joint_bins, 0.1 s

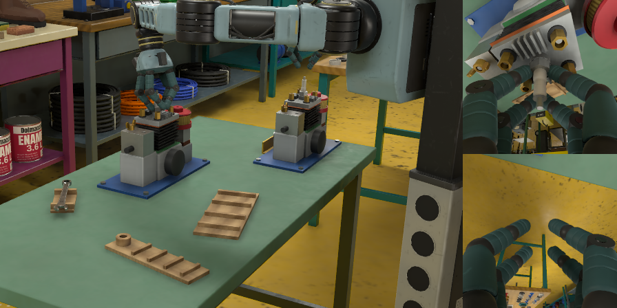R joints 96 43 -97 93 78 -92 17, 548 -247 220, 16 -25 -96, 84 54 0, 19, tips 19 -18 131, 19 17 131, -19 17 131, -19 -17 131. L joints 91 46 -96 69 -83 102 -74, 510 330 187, -30 4 -95, -12 -99 0, 14, tips 19 15 130, 19 -15 130, -19 -5 130, -19 5 130. Torso joints 717. Base. Camera -837 1414 648, 67 -67 -32, -69 -72 3

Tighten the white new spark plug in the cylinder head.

128 128 128 128 128 128 128 42 128 128 128 128 128 128 128 128 128 128 128 128 129 128 127 131 123 127 107 0 128 128 128 128 128 128 128 128 128 128 128 128 128 128 128 128
